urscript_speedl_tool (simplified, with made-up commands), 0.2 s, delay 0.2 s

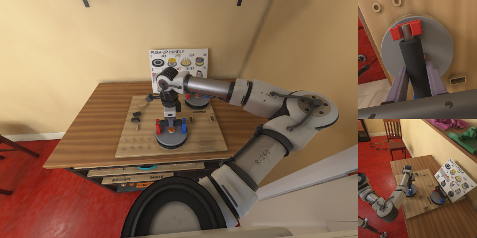R -37 439 369, -1 100 0, -5 0 100, 31. Base. Head -4 49. Camera 569, 0 75 66, 100 0 0

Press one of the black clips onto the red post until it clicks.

speedl(in_tool([-0.001, 0.000, -0.028, 0.00, 0.00, 0.00]), a=5)
rq_move(153)
set_base([0.000, 0.000, 0.00])
set_head([0.00, 0.00])
